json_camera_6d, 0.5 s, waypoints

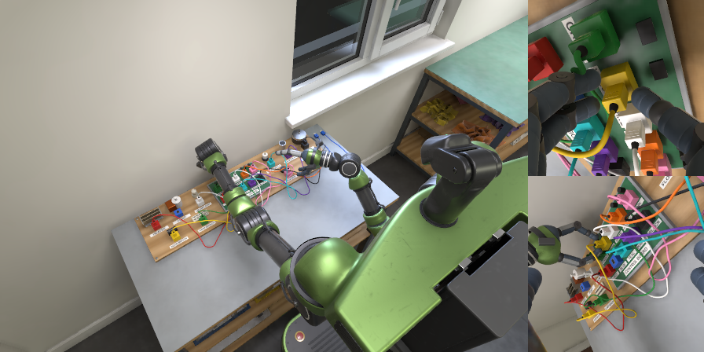R 102 -52 1260, -67 10 73, 66 52 54, 117, tips 0 -68 146, 12 66 147, -12 66 147. L -171 15 1409, 19 70 69, -9 -69 72, 23, tips 0 21 146, 12 -20 147, -12 -19 147. Base. Camera 1995, -2 -61 -79
{"right": {"position": [0.102, -0.052, 1.260], "rotation": [0.327, -0.849, 0.415, 0.665, 0.519, 0.538], "gripper": 0.117, "thumb": [0.000, -0.068, 0.146], "index": [0.012, 0.066, 0.147], "middle": [-0.012, 0.066, 0.147]}, "left": {"position": [-0.171, 0.015, 1.409], "rotation": [-0.979, 0.194, 0.067, -0.088, -0.688, 0.720], "gripper": 0.023, "thumb": [0.000, 0.021, 0.146], "index": [0.012, -0.020, 0.147], "middle": [-0.012, -0.019, 0.147]}, "base": [0.000, 0.000, 0.000]}

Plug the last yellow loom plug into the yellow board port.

{"right": {"position": [0.155, -0.112, 1.337], "rotation": [0.160, -0.976, 0.149, 0.789, 0.218, 0.574], "gripper": 0.080, "thumb": [0.000, -0.049, 0.146], "index": [0.012, 0.045, 0.147], "middle": [-0.012, 0.046, 0.147]}, "left": {"position": [-0.167, -0.012, 1.368], "rotation": [-0.988, 0.144, 0.063, -0.078, -0.795, 0.601], "gripper": 0.025, "thumb": [0.000, 0.021, 0.146], "index": [0.012, -0.021, 0.147], "middle": [-0.012, -0.020, 0.147]}, "base": [0.000, 0.000, 0.000]}
